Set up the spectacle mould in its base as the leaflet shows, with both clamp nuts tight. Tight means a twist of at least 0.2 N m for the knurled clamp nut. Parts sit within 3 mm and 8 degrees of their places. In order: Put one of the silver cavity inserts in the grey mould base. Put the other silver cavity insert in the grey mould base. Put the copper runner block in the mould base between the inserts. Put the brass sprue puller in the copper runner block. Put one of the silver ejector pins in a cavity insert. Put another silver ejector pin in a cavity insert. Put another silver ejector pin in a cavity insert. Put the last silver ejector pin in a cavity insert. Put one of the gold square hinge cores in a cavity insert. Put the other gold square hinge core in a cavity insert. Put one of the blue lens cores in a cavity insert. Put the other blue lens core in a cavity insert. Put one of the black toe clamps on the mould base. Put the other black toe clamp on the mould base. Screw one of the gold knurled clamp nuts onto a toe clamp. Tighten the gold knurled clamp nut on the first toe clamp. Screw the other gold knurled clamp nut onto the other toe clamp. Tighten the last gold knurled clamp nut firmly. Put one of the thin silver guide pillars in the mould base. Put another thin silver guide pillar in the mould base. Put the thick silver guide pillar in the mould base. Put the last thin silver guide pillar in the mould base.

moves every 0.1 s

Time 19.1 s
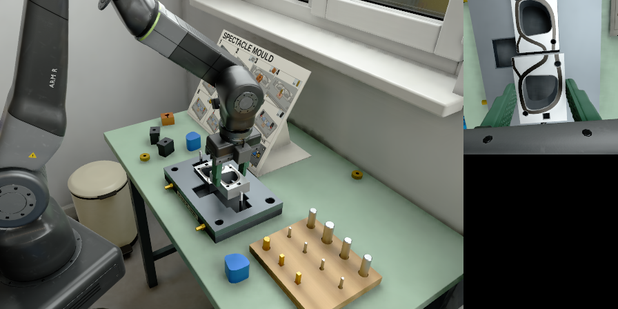C534 R501637429491599514585500553057e445509408

hold
hold
hold
R499501500501500500500
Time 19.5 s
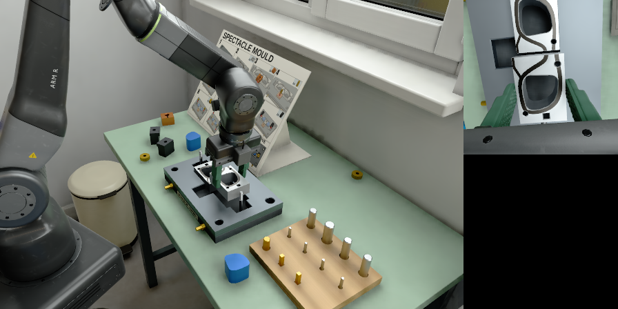C534 R501637429491599514585500552057e446510409

R498504501
R498506501
R498506501
R499506501
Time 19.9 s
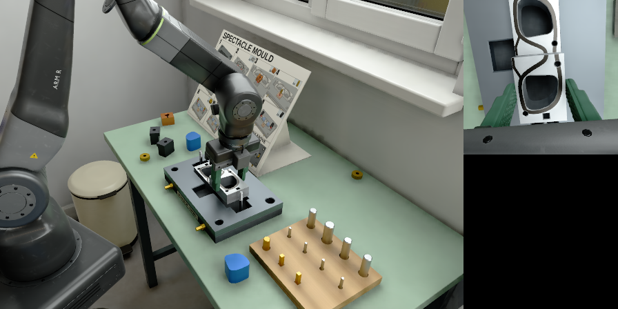C534 R501641429491598515585500552057e448511409

R499505500
R499506500
R499507500
R499508500
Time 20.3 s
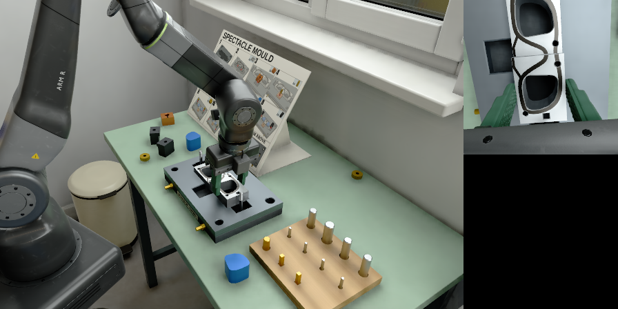C534 R501644429491598515585500552057e450512411

R499508500
R499506500
hold
hold
R499499500500500500515
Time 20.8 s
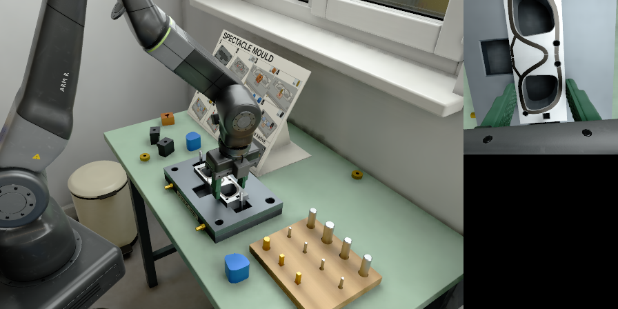C534 R501646430491598515585500552057e452513412

R499499500500500500509
hold
hold
hold
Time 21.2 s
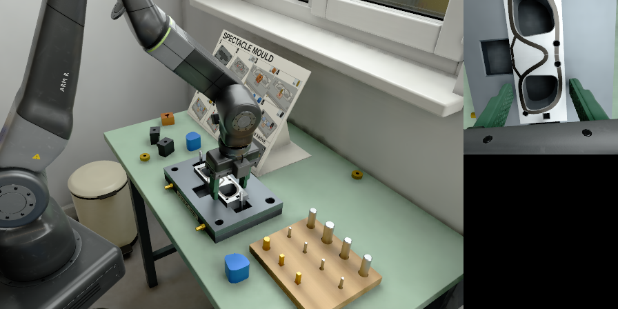C534 R501646430491598515585500553068e452513412

hold
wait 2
R499492499
R499484499500501500500
R498475503500505500500
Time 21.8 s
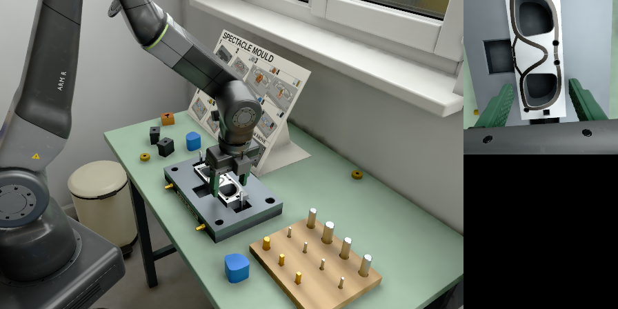C534 R501643429491598515585500552066e450512410

R495472509498511501495
R487480523497524503500
R481492537496535504500
R477499544495541505500
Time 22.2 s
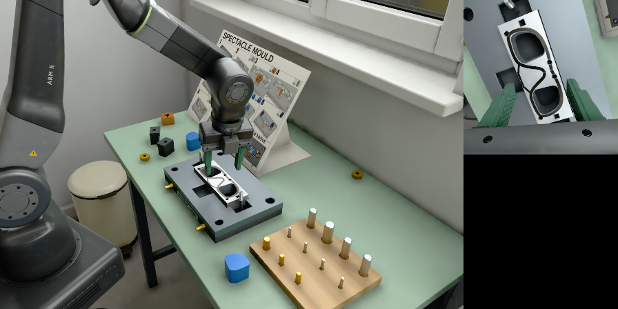C534 R497635436492599514596504529061e441508411

R477499544495542505500
R478499544495542504500
R478499544496542504500
R477499544496543504500
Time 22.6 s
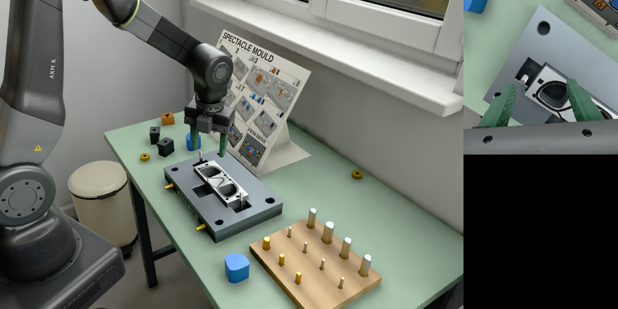C534 R488635455494599511594509468061e436509420

R477499543496543504500
R478499543496543503500
R478500543497543503500
R477499543497543502500
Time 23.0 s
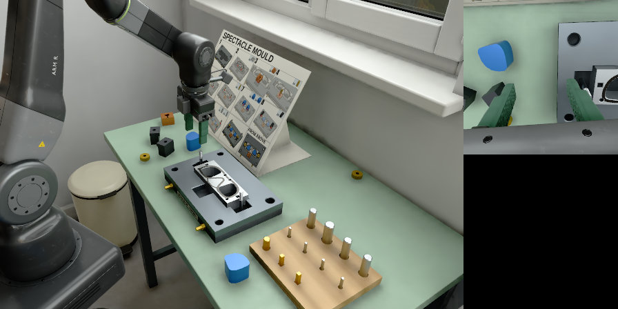C534 R478635476495600508550509414061e431511428

R477499543497542502500
R478499544497542502500
R478499543498543502500
R478499543498543501500
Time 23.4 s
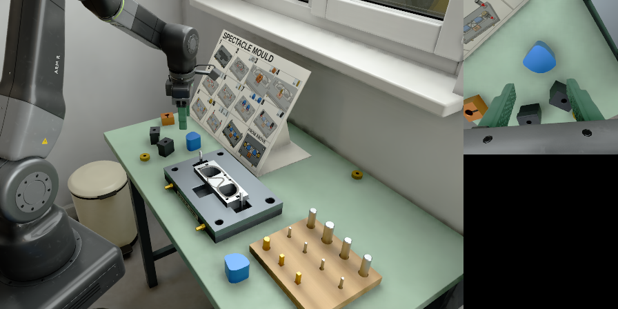C534 R468635495497600505490505401061e427514438

R478499543498543501500
R478499544498543501500
R478499543498543500500
R478499542498542500500
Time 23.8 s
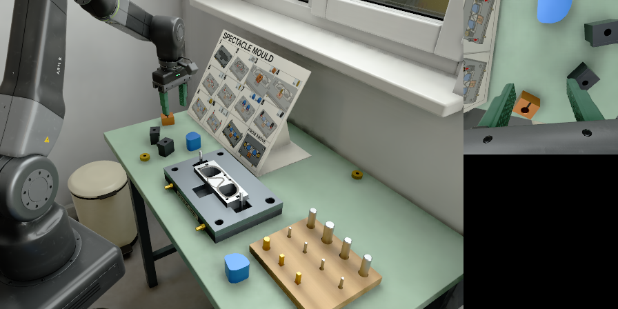C534 R460635512498600503439501421061e423520449

R478500541498541500500
R482507536499536500500
R486515527499527499500
R493519514500515499500
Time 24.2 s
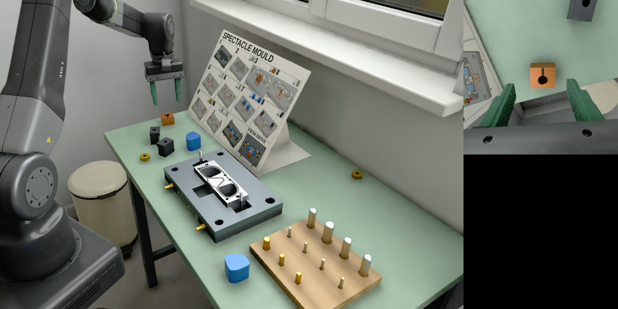C534 R451638530500600499405500469061e420528460

R497518504
R500510499
hold
hold
